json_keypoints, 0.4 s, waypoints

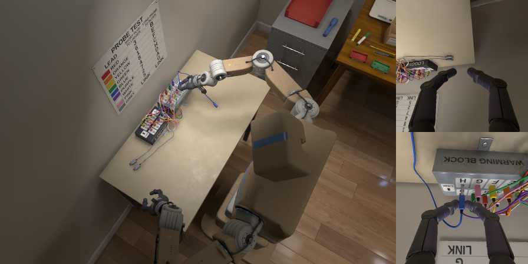R 652 -272 112, 72 2 -70, -2 100 1, 6, tips 0 -12 146, 0 11 146. L 427 319 165, 67 -12 -73, 17 98 -1, 20, tips 0 18 146, 0 -18 147. Base. Camera 83 431 1389, 24 -36 -90, -85 -53 -2
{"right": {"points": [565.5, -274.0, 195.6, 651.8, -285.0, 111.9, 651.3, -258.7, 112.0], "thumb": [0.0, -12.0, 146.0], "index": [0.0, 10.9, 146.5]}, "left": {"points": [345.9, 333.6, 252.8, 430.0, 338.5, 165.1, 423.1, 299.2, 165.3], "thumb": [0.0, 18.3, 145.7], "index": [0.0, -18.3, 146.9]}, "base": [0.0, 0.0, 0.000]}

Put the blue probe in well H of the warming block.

{"right": {"points": [565.6, -274.1, 191.6, 651.9, -281.9, 107.9, 651.5, -261.9, 108.1], "thumb": [0.0, -0.2, 140.6], "index": [0.0, -7.3, 137.4]}, "left": {"points": [346.1, 333.5, 252.8, 430.2, 338.2, 165.0, 423.3, 299.3, 165.3], "thumb": [0.0, 17.8, 145.7], "index": [0.0, -18.2, 146.9]}, "base": [-0.2, 0.0, 0.000]}
